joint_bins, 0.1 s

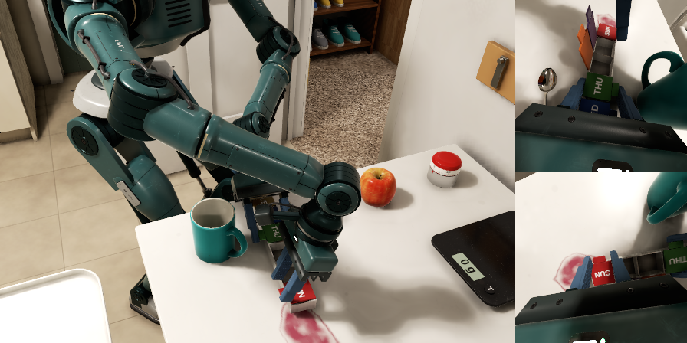R joints 88 43 -109 57 -88 90 155, 515 -426 45, -27 -21 -94, -63 78 1, 34. L joints 55 -18 -89 63 -161 43 47, 447 -306 19, 49 -62 -61, -79 -62 -1, 55. Torso joints 322. Camera 666 -900 696, -30 71 -64, 92 40 1

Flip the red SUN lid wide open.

127 128 128 127 128 127 127 79 128 128 128 128 128 128 128 99 128
